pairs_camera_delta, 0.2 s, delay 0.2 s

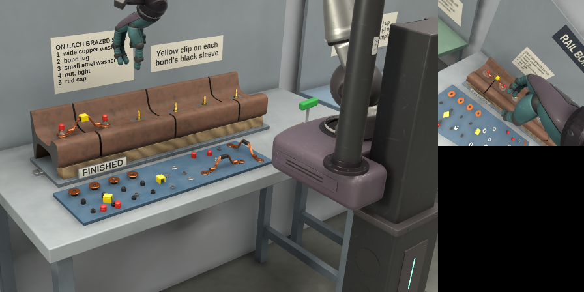R -217 -206 1426, -4 91 42, -71 -32 63, 39, tips 15 20 124, 24 74 125, 6 74 125, -10 40 66, -21 39 60. Base. Camera 1539, 4 -91 -41

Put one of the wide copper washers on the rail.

position x=+0 y=+7 z=+4 thumb thumb_x=+0 thumb_y=+0 thumb_z=+0 index index_x=+0 index_y=+0 index_z=+0 middle middle_x=+0 middle_y=+0 middle_z=+0 ring ring_x=+0 ring_y=+0 ring_z=+1 little little_x=+0 little_y=+0 little_z=+0 | base forward=+0 left=+0 turn_left=+0.0
